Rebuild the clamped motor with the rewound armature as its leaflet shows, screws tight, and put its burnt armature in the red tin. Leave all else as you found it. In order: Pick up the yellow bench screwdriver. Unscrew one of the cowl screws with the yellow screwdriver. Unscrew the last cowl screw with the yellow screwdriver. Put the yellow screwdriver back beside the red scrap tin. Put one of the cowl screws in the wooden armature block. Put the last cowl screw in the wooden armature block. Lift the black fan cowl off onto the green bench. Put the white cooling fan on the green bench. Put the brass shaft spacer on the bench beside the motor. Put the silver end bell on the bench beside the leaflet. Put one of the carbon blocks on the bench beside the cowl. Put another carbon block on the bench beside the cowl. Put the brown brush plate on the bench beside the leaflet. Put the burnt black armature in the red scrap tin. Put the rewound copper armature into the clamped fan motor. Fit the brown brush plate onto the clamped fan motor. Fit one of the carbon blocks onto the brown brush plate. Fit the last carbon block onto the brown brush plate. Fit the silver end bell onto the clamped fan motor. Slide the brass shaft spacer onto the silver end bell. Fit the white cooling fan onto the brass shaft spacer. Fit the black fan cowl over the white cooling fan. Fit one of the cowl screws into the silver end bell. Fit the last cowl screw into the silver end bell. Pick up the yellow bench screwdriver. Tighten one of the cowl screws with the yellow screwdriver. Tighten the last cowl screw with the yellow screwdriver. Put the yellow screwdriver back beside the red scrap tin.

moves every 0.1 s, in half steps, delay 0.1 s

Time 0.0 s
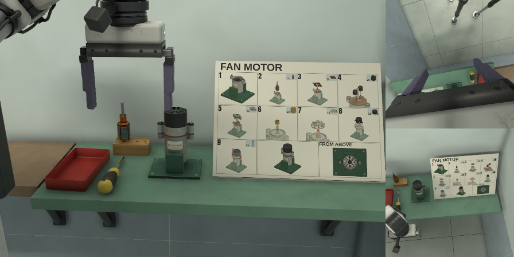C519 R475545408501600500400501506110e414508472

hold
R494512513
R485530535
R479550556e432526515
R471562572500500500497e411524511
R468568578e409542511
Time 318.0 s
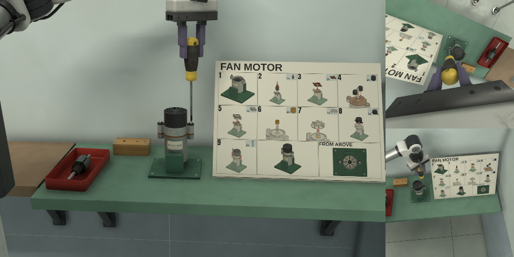C519 R500541495500600500417500444032e416506471

R500498500500386500500
R500500500500388500500
R498500500502388500500
R500498498502386500500
R500500498500386500500
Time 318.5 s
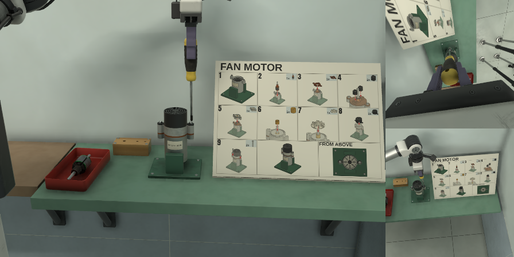C519 R500541495500600500519500402032e415500468

R502502498500388500500e502498500
R500504500500396500500
R500508500500434500500
R500510500500482500500
R502508498500532500500
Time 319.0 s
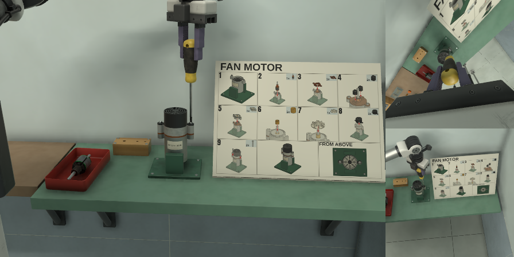C519 R500542495500600500578500437032e415500468

R502504500500570500500
R500504502500588498500
R500504502498584498500
R500504500500556498500
R502504500
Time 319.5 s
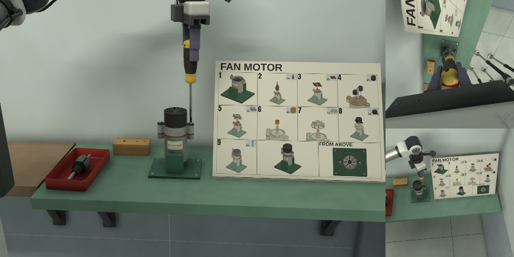C519 R500542495500600500527501404032e415503469

hold
hold
R502476500
R500446502500500498500
R494404501506476497500
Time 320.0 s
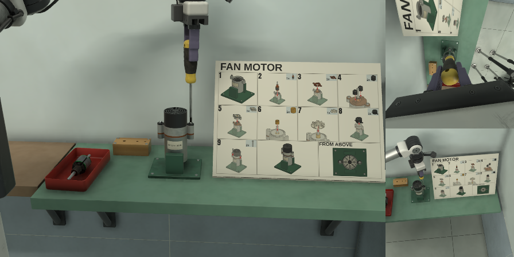C519 R500539496500600499526499403032e416501469

R480390501512450498500
R455414509512434498500e470458481
R428438518512430496500e440474492
R406464518511428494500e411490501
R395488515513428492500e397502503
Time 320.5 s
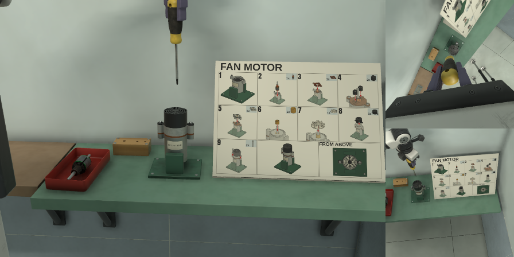C519 R486518498501599511574507433032e404491465

R397520517513428490500e388508498
R404546518510430488500e392524499
R419568513508436489500e406542505
R435584511508446489500e419546503
R453596508505468493500e438544502
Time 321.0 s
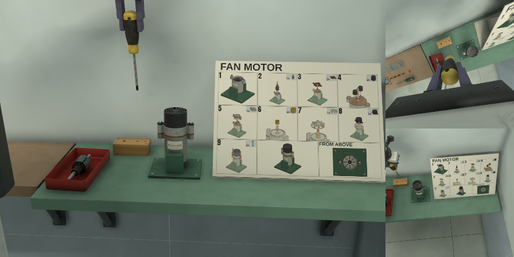C519 R462531502502598522599501488032e377499465

R464602506502488498500e452546504
R476606502e465548508
R484608501e473548509
R490604500e481548509
R494598499
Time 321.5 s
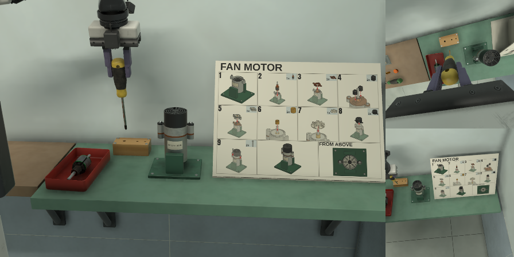C519 R456560503502597523600500494032e368512467

R498580498
R500562500
R500542500
R500526500
R500512500
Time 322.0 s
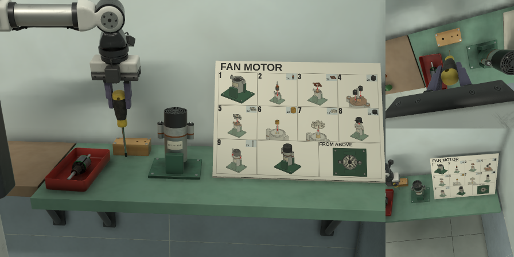C519 R456575503502597523600500494032e366519468

hold
hold
R498504486498500500509
R497510468496500501500
R497522446488500502500
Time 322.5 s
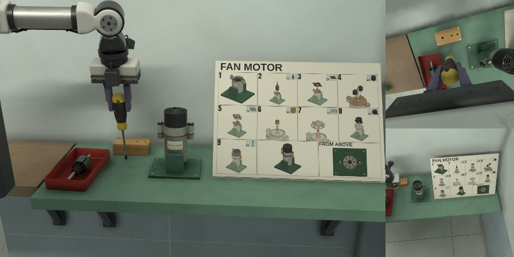C519 R455576500501597523600500494033e366519468

R497534432480500501509
R496544426476500500497
R496552424476500502496
R497560430480500501509
R497568436484500501497
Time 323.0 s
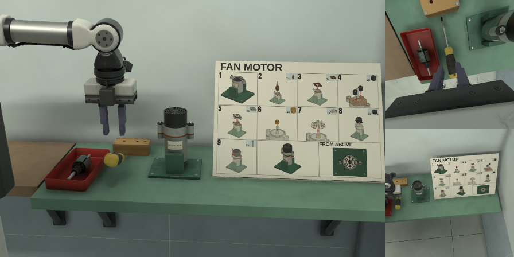C519 R454589481500600504600500494028e364526469

R496560454e496538503
R498532478498500500497
hold
hold
R500500500500500500496
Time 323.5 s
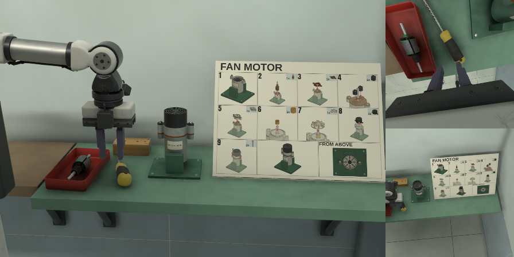C519 R454597475500600501600500494031e364531469

hold
hold
hold
hold
R500500500500500500497
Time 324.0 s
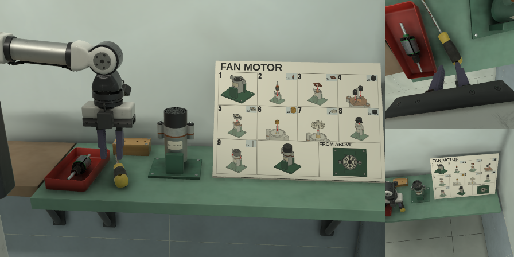C519 R454597475500600501600500494027e364531469

hold
R500500500500500500497
hold
R500500500500500500497
hold
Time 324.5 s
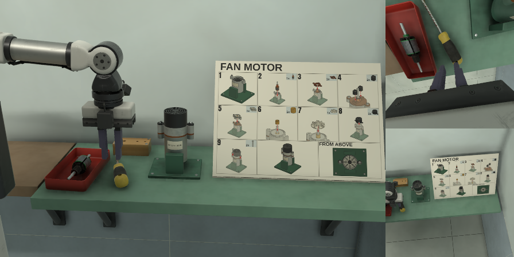C519 R454597475500600501600500494018e364531469

R500500500500500500497
hold
R500500500500500500497
hold
R500500500500500500497
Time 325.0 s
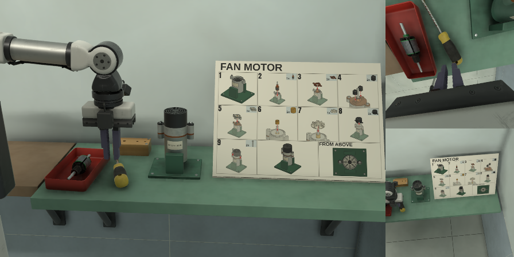C519 R454597475500600501600500494012e364531469

hold
R500500500500500500497
hold
R503502504500496500540
R506508511500484500540
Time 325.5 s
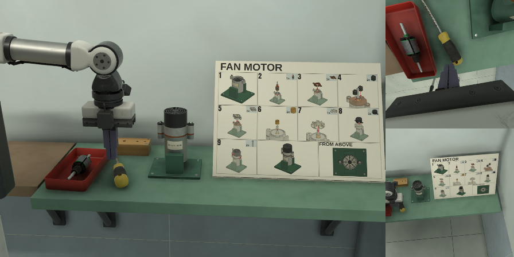C519 R454597476500600501600500495000e364531469

R509512517500476500540
R509512519500474500540
R509514517500474500540
R509516517500474500500
R507522515500480500500
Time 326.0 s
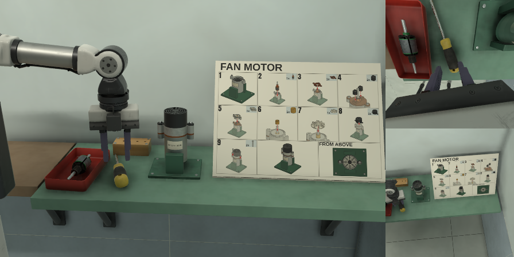C519 R456600480500600500599500516046e366532470

R504534510500488500500
R500544502
R500546500
R500540500
R502528500
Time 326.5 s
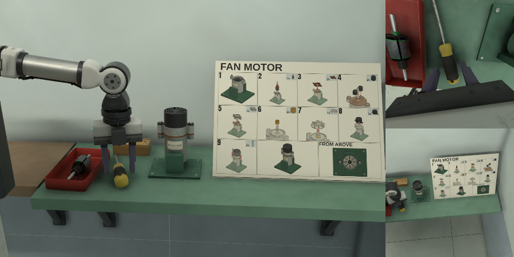C519 R457611481500600500597500524050e368538471

R500516500
R500506500
hold
R500500500
R500500500500500500460
R500500500500500500460
R500500500500500500460
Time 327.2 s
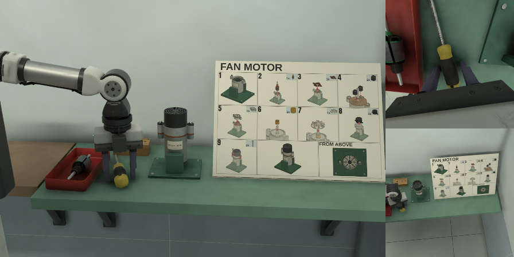C519 R457613481500600500597500524050e368539471

R500500500500500500460
R498500500500500500466
hold
R500500500
hold
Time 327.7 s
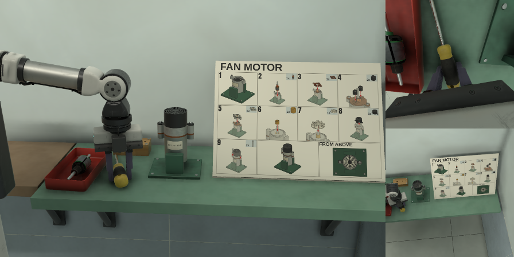C519 R457613481500600500597500524033e368539471

hold
R497492494500506500500
R492484487500514500500
R489486482500524500500
R487494480500532500500
R487502480500534500500
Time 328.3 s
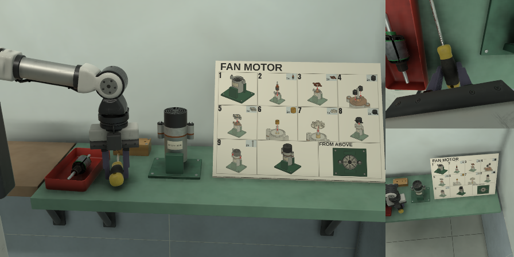C519 R455611478500600500600500507033e366537470

R489506482500528500500
R494510487498518500500
R495512493
R497508496
hold
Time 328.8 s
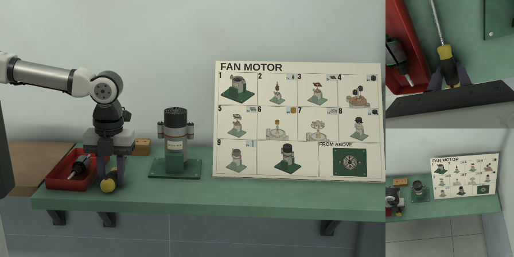C519 R453613475500600500600500493033e364538470

hold
R500502500500500500513
hold
hold
hold
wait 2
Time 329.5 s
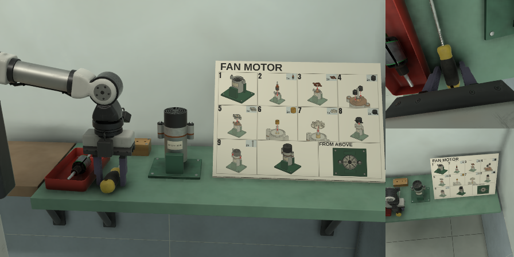C519 R453613475500600500600500493046e364538470

R500494500
R500474500
R500450500500500500507
R501428494
R499416484500500500519e491464493
R498410476
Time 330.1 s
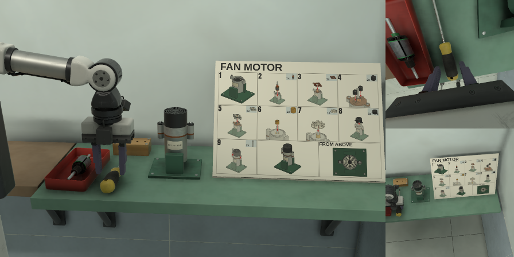C519 R453601474500600500600500493047e363531469

R497410472500500500521
R499410472
R499416472500500500505
R498434478
R497454484
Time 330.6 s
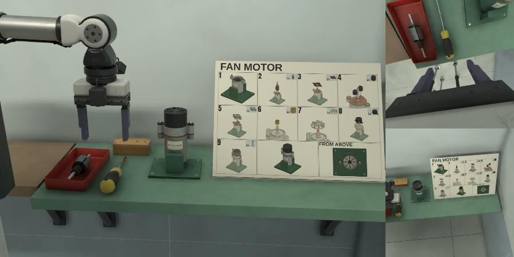C519 R452578466500600501600500493080e361519466

R501476492
hold
hold
hold
hold
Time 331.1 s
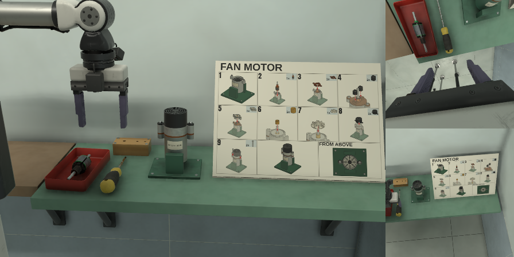C519 R452573465500600500600500493080e361517466

hold
hold
hold
hold
hold
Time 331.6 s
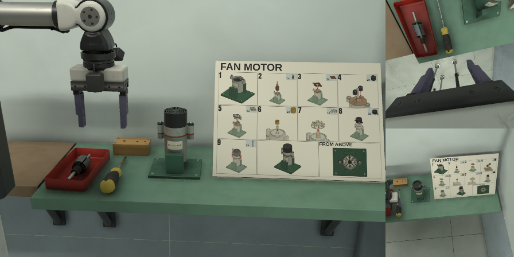C519 R452573465500600500600500493080e361517466

done
